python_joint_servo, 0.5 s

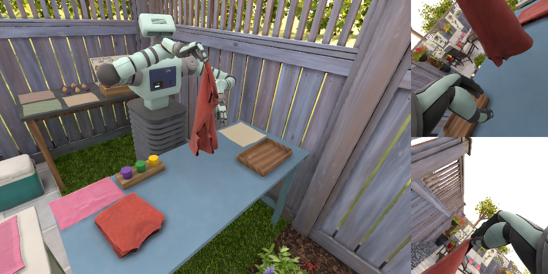R joints 96 56 -52 120 53 -96 104, 531 -63 600, 81 14 -57, 56 10 82, 0, tips 12 33 105, 18 40 105, 3 40 106. L joints 49 58 -45 127 73 -91 78, 449 155 221, 0 -1 -100, -94 34 0, 35, tips 13 -15 104, 18 -63 105, 4 -63 105. Torso joints 287. Base. Camera 1176 -657 775, -61 59 -53, 67 74 4
right.servo_j([1.681, 0.979, -0.909, 2.099, 0.923, -1.667, 1.815])
right.gripper.move(0.000)
right.move_thumb(0.012, 0.033, 0.105)
right.move_index(0.018, 0.040, 0.105)
right.move_middle(0.003, 0.040, 0.106)
left.servo_j([0.849, 1.021, -0.780, 2.211, 1.278, -1.594, 1.362])
left.gripper.move(0.035)
left.move_thumb(0.013, -0.015, 0.104)
left.move_index(0.018, -0.063, 0.105)
left.move_middle(0.004, -0.063, 0.105)
torso.move(0.287)
base.move(0.000, 0.000, 0.000)

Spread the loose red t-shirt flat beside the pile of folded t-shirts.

right.servo_j([2.149, 1.129, -1.489, 2.108, 0.920, -1.419, 2.091])
right.move_thumb(0.016, 0.063, 0.090)
right.move_index(0.015, 0.022, 0.095)
right.move_middle(0.005, 0.028, 0.099)
left.servo_j([0.852, 1.022, -0.779, 2.211, 1.280, -1.596, 1.363])
left.gripper.move(0.036)
left.move_index(0.018, -0.064, 0.105)
left.move_middle(0.003, -0.063, 0.105)
